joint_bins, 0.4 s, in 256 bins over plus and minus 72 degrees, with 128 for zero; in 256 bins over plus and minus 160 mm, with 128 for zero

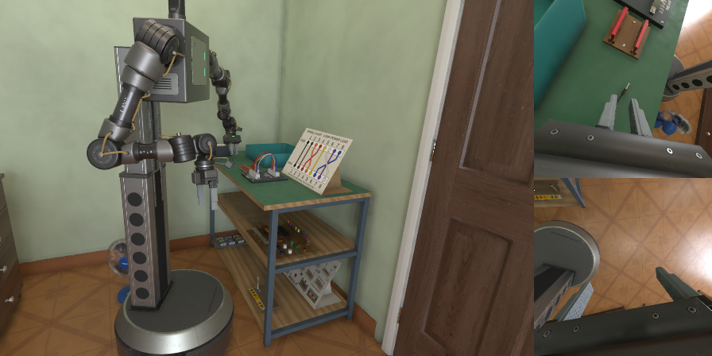R joints -29 9 -3 132 -35 -99 7, 224 -274 865, 11 -19 -98, 56 -80 22, 110. L joints 31 82 -123 65 25 45 -123, 180 654 849, 23 -48 -84, -79 -60 12, 22. Torso joints 895. Base. Camera 459 -1265 1265, -3 96 -28, 100 5 5

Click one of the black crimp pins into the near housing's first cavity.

128 128 128 128 128 128 128 255 91 111 158 94 160 146 136 51 128 128 128 128
